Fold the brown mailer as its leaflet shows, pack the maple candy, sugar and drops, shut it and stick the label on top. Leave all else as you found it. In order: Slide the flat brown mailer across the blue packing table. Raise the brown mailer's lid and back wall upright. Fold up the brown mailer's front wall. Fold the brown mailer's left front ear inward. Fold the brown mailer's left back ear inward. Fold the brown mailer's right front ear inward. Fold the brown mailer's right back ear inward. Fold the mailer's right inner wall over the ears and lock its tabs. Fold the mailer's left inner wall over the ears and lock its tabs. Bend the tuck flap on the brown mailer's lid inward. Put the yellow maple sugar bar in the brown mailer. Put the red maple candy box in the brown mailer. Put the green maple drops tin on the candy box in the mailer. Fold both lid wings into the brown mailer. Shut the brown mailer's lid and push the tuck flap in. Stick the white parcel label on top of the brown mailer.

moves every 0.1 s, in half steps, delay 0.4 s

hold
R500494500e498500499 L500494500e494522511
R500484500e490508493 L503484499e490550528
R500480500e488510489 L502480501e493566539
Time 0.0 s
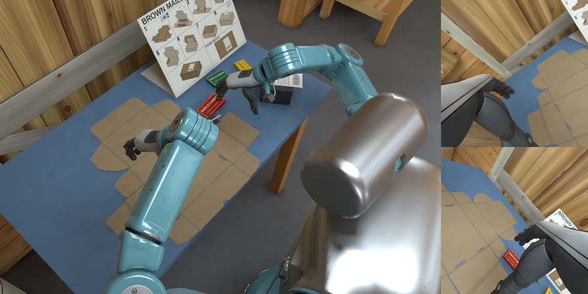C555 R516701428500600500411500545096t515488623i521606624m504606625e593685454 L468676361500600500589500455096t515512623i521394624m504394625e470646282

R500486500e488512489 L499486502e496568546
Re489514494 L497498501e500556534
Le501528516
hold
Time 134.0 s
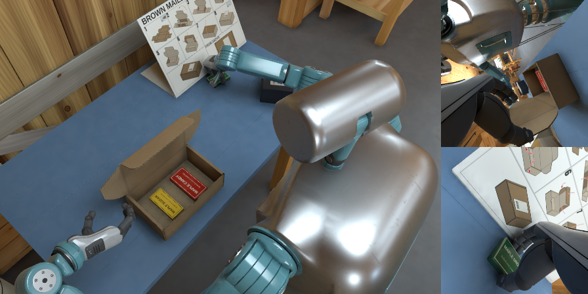C555 R503748503523595520436500577052t515512624i521579625m504579626e577704454 L438704343487542590401500485062t515492625i521415625m504415625e470718269

hold
R502476501
R500450496501498498500
R501434471500492500500e517478516
R504438437500482500500
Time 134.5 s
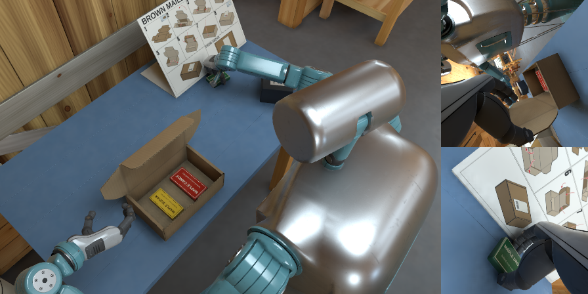C555 R503748503523595520436500577049t515514624i521578625m504578625e577704454 L438704343487542590401500485062t515492625i521415625m504415625e470718269

R508452412500476500500
R508470395498472499500
R509480389498470499500
R510482387498468499500
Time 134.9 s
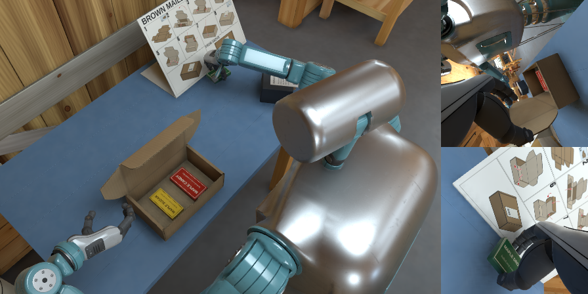C555 R503738499523595521433500574049t515513625i521578625m504578625e579702456 L438704343487542590401500485062t515492625i521415625m504415625e470718269

R510482386498468499500
R508480387498470499500
R508480387498470499500
R508480387498468499500e492502498
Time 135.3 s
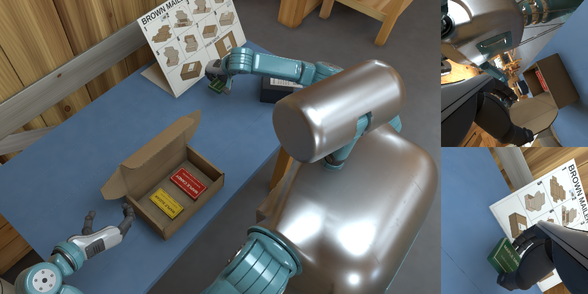C555 R505732478518595525419500559049t515513625i521578625m504578625e586703457 L438704343487542590401500485062t515492625i521415625m504415625e470718269

R510480387500466500500
R509482389500466500500
R507486402498464499500
R505488417498462499500
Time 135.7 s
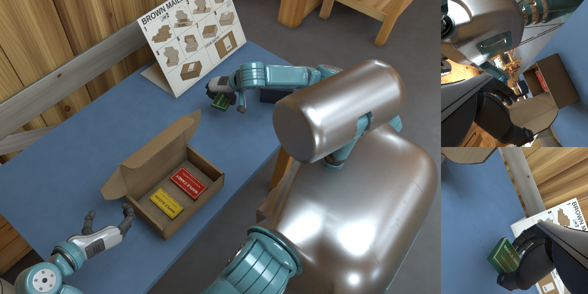C555 R507728455512595528408500539049t515513625i521578625m504578625e589705456 L438704343487542590401500485062t515492625i521415625m504415625e470718269

R506492433498462499500
R505494439499462497500
R505496444497460496500
R504496446496460498500
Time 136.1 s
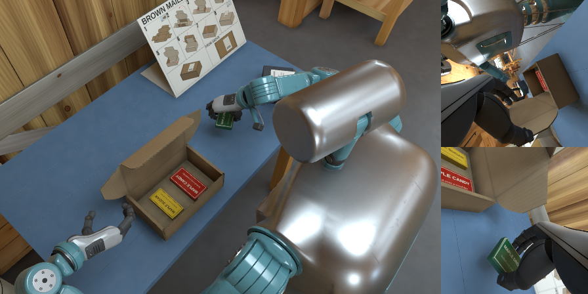C555 R509724433505595531401500515049t515513625i521578625m504578625e585706455 L438704343487542590401500485062t515492625i521415625m504415625e470718269

R501496446498462499500
R494496443498462499500
R476496438498462499500
R459498436500462500500
